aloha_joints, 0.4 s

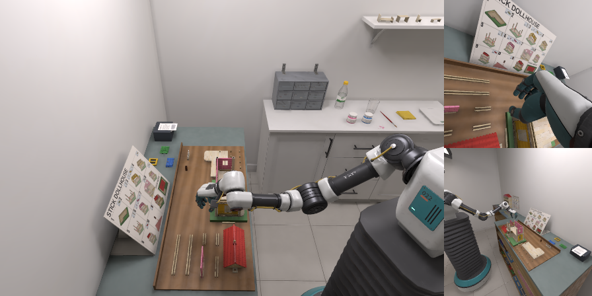R joints 40 15 69 -15 -80 42, 603 -432 207, 3 -3 -100, 65 -76 4, 24, tips 15 27 125, 21 66 126, 4 66 125, -12 67 122, -27 69 110. Torso joints 457. Base. Camera 790 281 1119, -26 -73 -63, -94 33 0
[0.693, 0.253, 1.202, -0.259, -1.390, 0.732, 0.25, 0.015, 0.027, 0.125, 0.021, 0.066, 0.126, 0.004, 0.066, 0.125, -0.012, 0.067, 0.122, -0.027, 0.069, 0.110, 0.457, 0.000, 0.000, 0.000]

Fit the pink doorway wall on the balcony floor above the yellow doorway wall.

[0.683, 0.126, 1.118, -0.245, -1.189, 0.537, 0.25, 0.015, 0.027, 0.125, 0.021, 0.066, 0.126, 0.004, 0.067, 0.125, -0.012, 0.067, 0.122, -0.027, 0.069, 0.110, 0.457, 0.000, 0.000, 0.000]
